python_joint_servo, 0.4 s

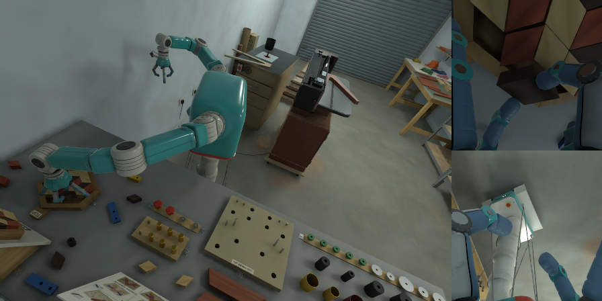R joints 75 77 -51 117 -77 101 37, 392 -310 240, 1 0 -100, -93 -37 -1, 40, tips 0 -27 112, 97 0 108, 0 27 111, -96 0 109. L joints 73 69 -84 61 -78 75 -73, 533 516 63, 0 0 -100, 20 -98 0, 27, tips 0 21 112, 81 0 120, 0 -19 112, -81 0 120. Torso joints 473. Base. Camera -1 1001 893, -6 -75 -66, -98 -9 19
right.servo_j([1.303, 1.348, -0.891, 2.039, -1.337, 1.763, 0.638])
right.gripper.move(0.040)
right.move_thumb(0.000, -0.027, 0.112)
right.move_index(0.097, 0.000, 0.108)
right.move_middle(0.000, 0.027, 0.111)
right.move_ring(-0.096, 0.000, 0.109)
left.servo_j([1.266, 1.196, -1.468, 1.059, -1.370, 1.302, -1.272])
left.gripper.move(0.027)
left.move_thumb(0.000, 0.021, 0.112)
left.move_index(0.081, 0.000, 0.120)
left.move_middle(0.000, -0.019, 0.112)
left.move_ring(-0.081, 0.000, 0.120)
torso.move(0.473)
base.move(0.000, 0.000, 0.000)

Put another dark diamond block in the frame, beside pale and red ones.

right.move_thumb(0.000, -0.028, 0.112)
right.move_index(0.096, 0.000, 0.108)
left.servo_j([1.251, 1.178, -1.468, 1.034, -1.371, 1.290, -1.290])
left.gripper.move(0.012)
left.move_thumb(0.000, 0.009, 0.104)
left.move_index(0.085, 0.000, 0.117)
left.move_middle(0.000, -0.001, 0.100)
left.move_ring(-0.086, 0.000, 0.117)
